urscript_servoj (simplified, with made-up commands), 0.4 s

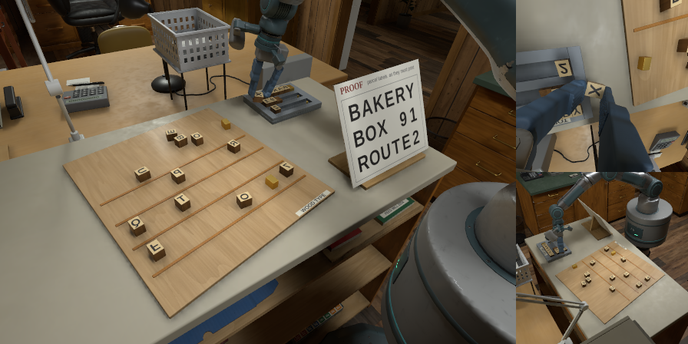R joints 15 56 67 16 52 11, 739 -128 80, 14 19 -97, 55 80 23, 26. Torso joints 222. Base. Camera 140 489 514, 51 -55 -66, -72 -70 3
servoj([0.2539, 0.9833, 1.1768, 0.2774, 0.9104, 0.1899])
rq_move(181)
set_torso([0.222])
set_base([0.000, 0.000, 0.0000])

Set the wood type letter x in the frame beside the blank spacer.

servoj([0.3616, 1.0537, 1.0413, 0.2815, 1.0202, 0.7628])
rq_move(208)
set_base([0.000, 0.000, -0.0002])
